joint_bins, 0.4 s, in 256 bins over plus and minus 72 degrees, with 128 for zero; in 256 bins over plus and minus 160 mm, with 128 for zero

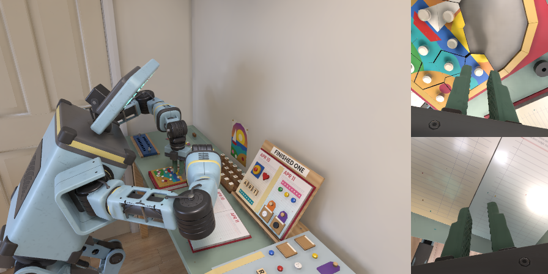R joints 137 55 -97 123 -81 89 -144, 438 -236 82, 1 0 -100, 51 -86 0, 21. L joints 137 20 -99 108 -79 82 -55, 445 36 68, 0 0 -100, 62 -78 0, 21. Torso joints 306. Base. Camera 63 -1037 769, 39 82 -42, 90 -43 1

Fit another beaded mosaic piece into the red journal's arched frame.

128 128 128 128 128 128 128 48 127 141 126 121 127 131 96 48 129 128 128 128
